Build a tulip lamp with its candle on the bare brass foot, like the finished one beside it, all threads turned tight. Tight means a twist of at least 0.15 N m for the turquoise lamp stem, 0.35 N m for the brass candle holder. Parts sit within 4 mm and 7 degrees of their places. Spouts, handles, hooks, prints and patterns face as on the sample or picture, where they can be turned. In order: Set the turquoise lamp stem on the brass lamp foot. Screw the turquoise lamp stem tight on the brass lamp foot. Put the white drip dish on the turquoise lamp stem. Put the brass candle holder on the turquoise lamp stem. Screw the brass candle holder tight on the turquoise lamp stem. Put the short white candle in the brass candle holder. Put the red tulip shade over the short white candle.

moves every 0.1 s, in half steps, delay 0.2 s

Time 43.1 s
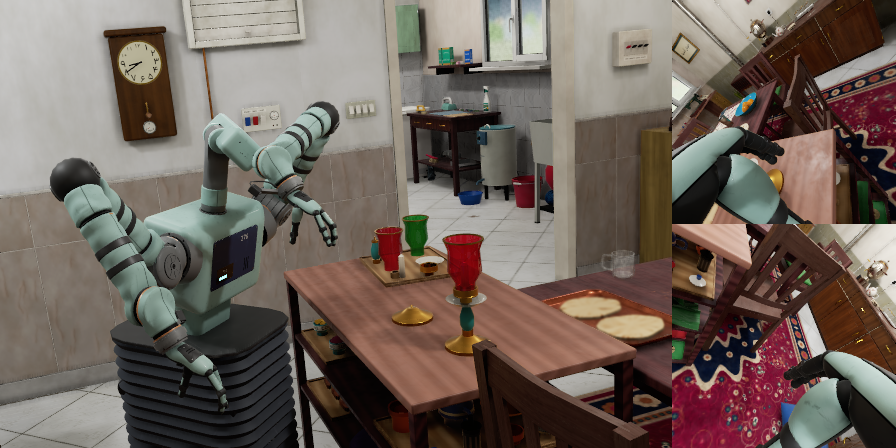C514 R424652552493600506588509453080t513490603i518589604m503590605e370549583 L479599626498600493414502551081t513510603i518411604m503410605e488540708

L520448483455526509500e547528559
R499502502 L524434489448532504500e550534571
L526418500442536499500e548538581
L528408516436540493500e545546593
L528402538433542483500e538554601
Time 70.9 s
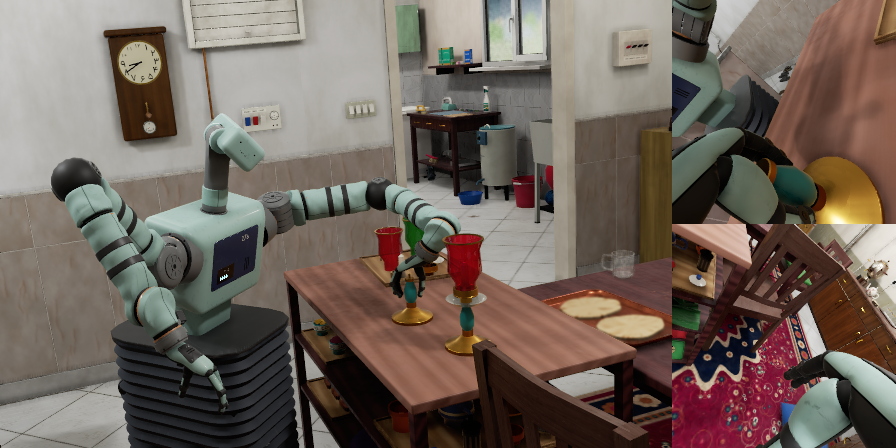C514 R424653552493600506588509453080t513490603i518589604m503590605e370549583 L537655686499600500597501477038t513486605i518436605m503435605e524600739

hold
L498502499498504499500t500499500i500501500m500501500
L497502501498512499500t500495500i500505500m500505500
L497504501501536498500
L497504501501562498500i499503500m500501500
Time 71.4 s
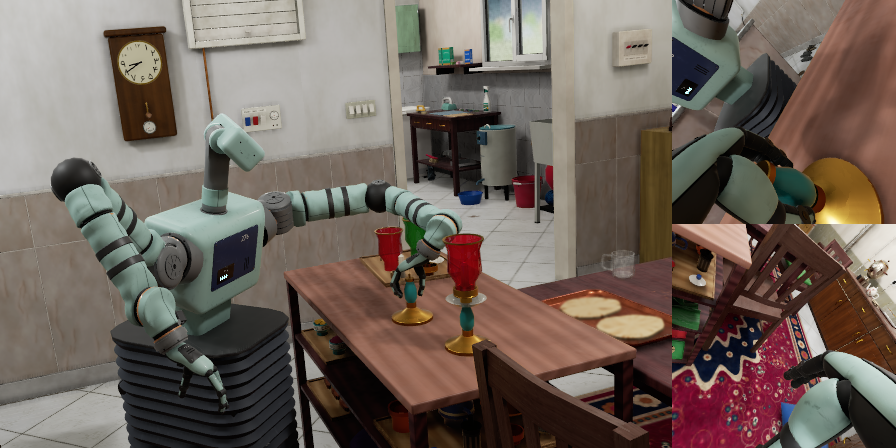C514 R424653552493600506588509453080t513490603i518589604m503590605e370549583 L537655686499600500599501489038t513486605i518436605m503436605e523601742

L497502501500580500500t501483496i499509497m500504498
L497500501500592500500t502472491i499516495m500507497
L497500501500598500500t502471490i499516495m500508497
L496500500501598498500t501472490i499518495m500508498
L495500502501598498500t501474491
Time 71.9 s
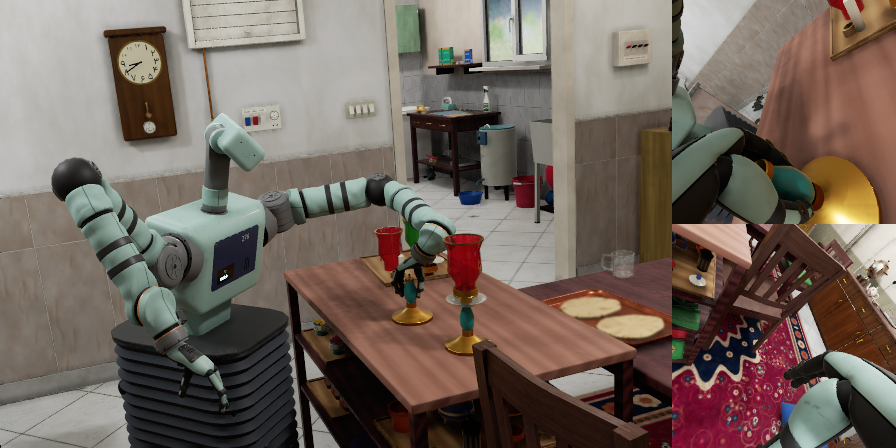C514 R424653552493600506588509453080t513490603i518589604m503590605e370549583 L537656687500600499576500434028t514481604i518441605m503441604e524594732

L495500502502598501500t500477493i500515496m501506499
L497500503502598501500t499482495i500512497m501504499
L497500503500598500500t498487497i500509498m501502500
L497500503500598500500t498491498i500506499m500501500
L497500503500598500500t498494499i500505499m500501500e491474537
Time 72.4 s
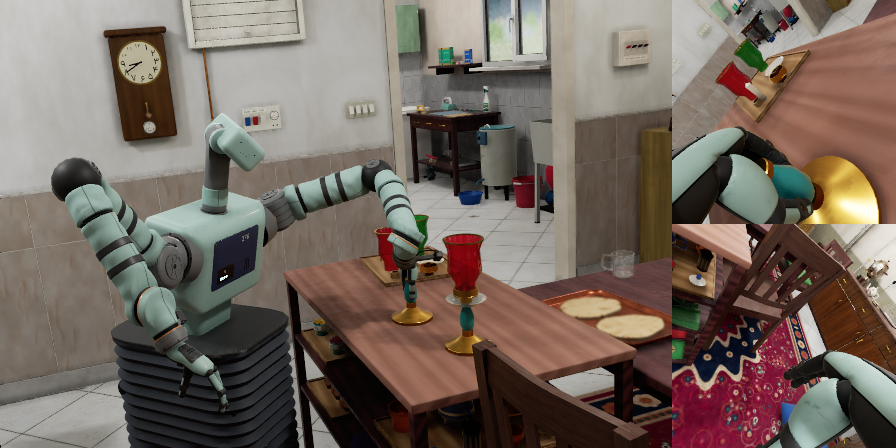C514 R424653552493600506588509453080t513490603i518589604m503590605e370549583 L537655686500600500493500400027t515481604i517441605m504442605e521583727

L497502501500598500500t498495499i500503500
L497502503500598500500t498497500m500501500
L497502503500598500500t498496499i500504499
L497502503497598501500t499495499i500505499
L497502503497598501500t499496499i500503499
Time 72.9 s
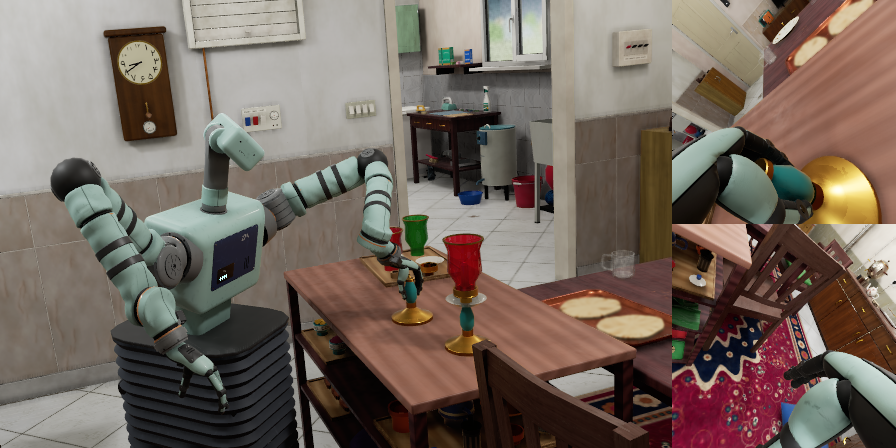C514 R424653552493600506588509453080t513490603i518589604m503590605e370549583 L537656686500600501421501438029t514481604i518440605m504440605e519577738

L497502503500598500500t499495499i500505499m500502499
L497502503500598500500t500493499i500507499m500503499
L497502501498592499500t500490498i499509498
L497500501498558499500t500489498i499509498m500504499
hold
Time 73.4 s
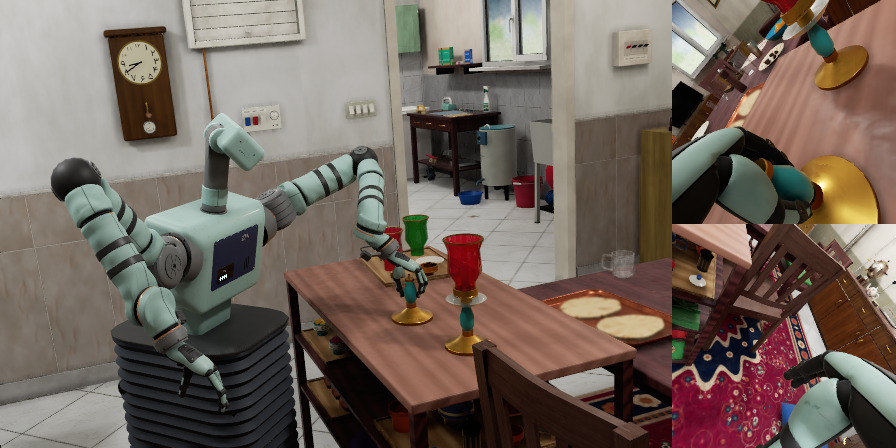C514 R424653552493600506588509453080t513490603i518589604m503590605e370549583 L537656686500600501406500535029t513481604i518439605m503440605e513578761

Lt500491498i500508498
Lt500492498i500506499m500503499
Lt500493499i500505499
Lt500494499m500502499
hold
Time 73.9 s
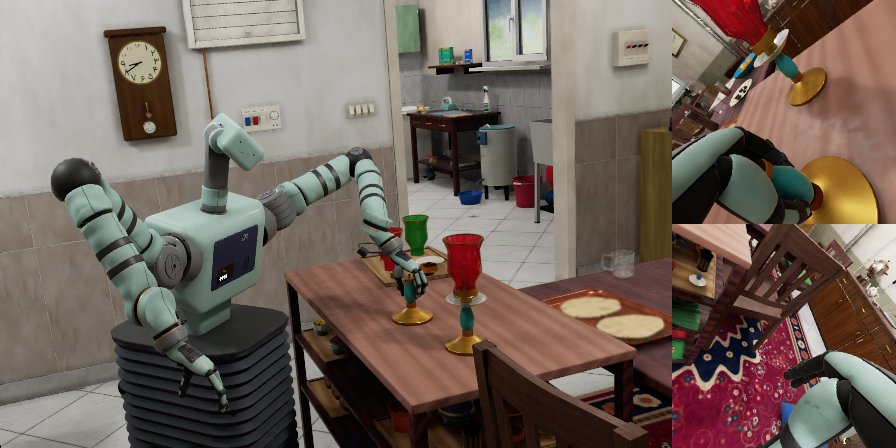C514 R424653552493600506588509453080t513490603i518589604m503590605e370549583 L537655686501600500418500557028t513481604i518440605m503440605e510579766

L497500503t501495499
Lt501494499
Li499506499
Lt501492498i499508498m501504499
Lt501491498
L497500501500498500500t500496499i500504499m500502499
L497500503500492500500t500501500i501500500m499500500
L497500503500472500500i500499500m499499500
L497500503500444500500t500502500i500499500m500498500
L499502502500420500500t500503500i500498500m500498500e526486437
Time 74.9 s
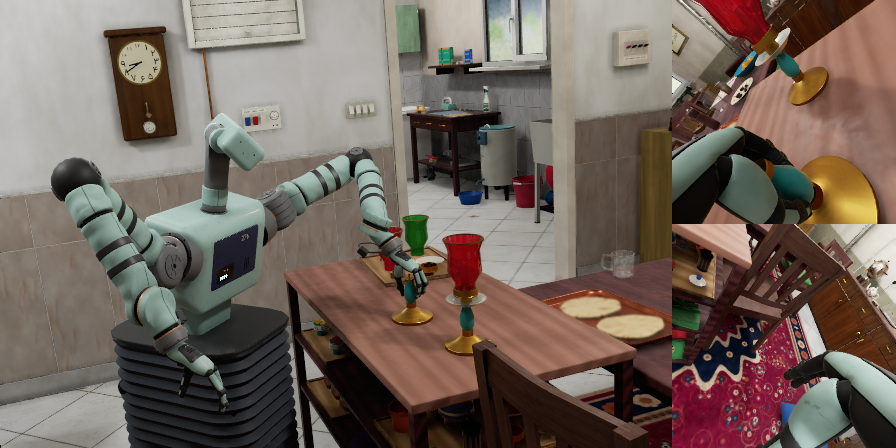C514 R424653552493600506588509453080t513490603i518589604m503590605e370549583 L537655687501600500416500555029t513481604i518439605m503439605e510579766

L499502502500404500500t500504500i500498500m500497500
L498500499500396500500i500497500m500498500
L498502499501394498500t500503500i500499500
L497502501503392499500
L497502501502392501500i499500500
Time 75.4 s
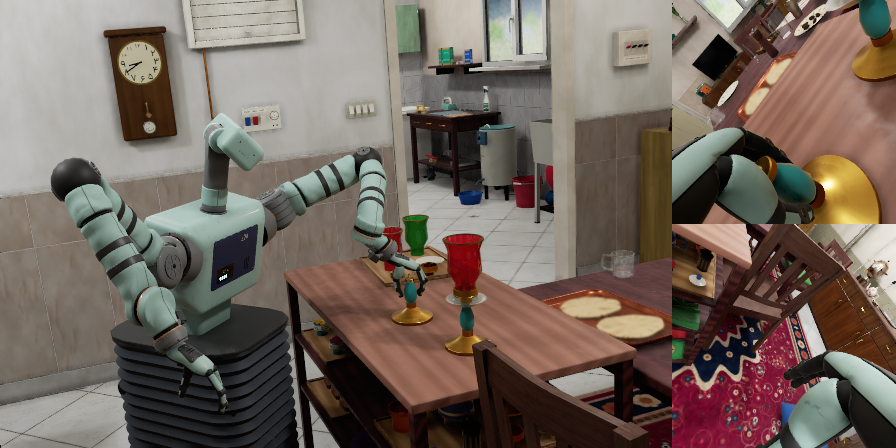C514 R424653552493600506588509453080t513490603i518589604m503590605e370549583 L537655687500600499402500482036t513485604i518435605m503436605e517577749

L499502502500394500500
L499502502500394500500
L497502501500394500500
L499502502500394500500m501499500
L499502502500396500500
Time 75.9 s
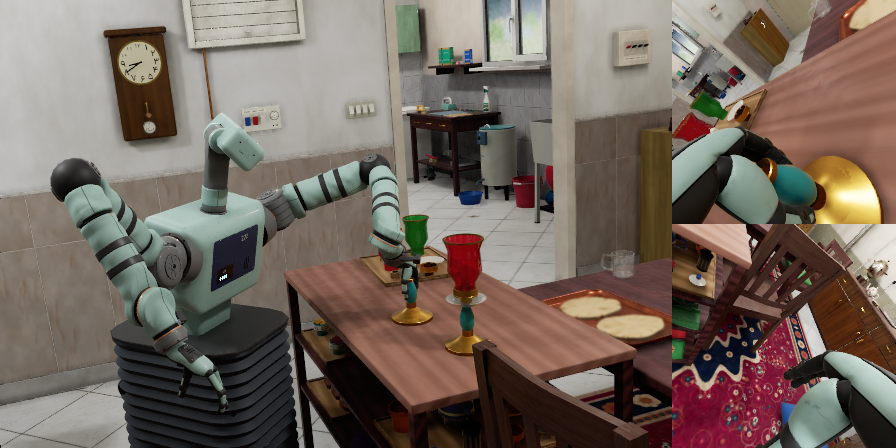C514 R424653552493600506588509453080t513490603i518589604m503590605e370549583 L537655687500600500465500406039t513486604i517435605m503436605e521581730

L499502502500396500500
L498502504500394500500
L498502504500396500500
L498504504500396500500
L498504504500394500500
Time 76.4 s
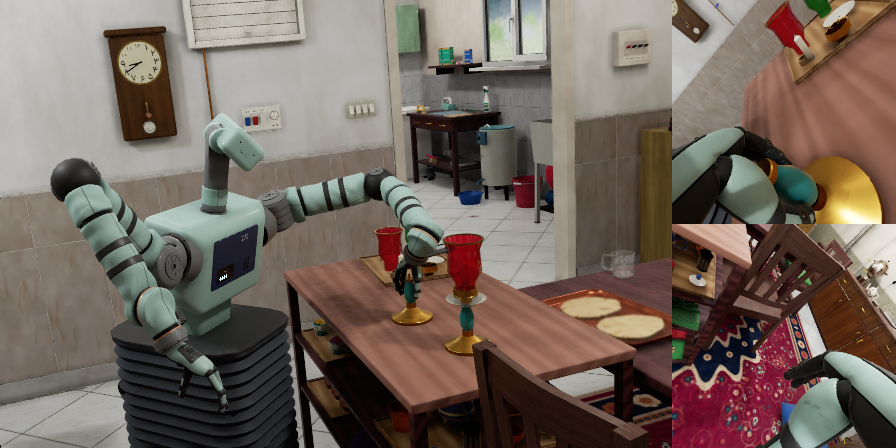C514 R424653552493600506588509453080t513490603i518589604m503590605e370549583 L536655686500600500554500416039t513486604i517435605m504435605e523591730

L500502504500418500500
L501502503498462499500
L497502501
L496500500500500500500
hold
